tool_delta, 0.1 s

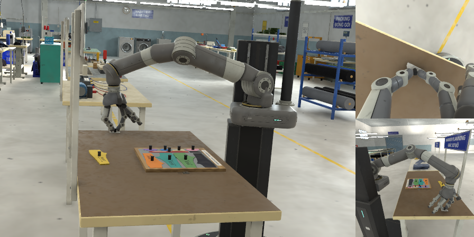R -277 492 2294, 6 100 4, 83 -7 55, 9, tips 0 -16 176, 30 122 160, 0 17 178, -30 121 160. Base. Camera 524, 1 19 98, 100 -6 0

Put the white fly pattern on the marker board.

R500501492500500500491t500506498i500492506m500491497r500492506 B500500500
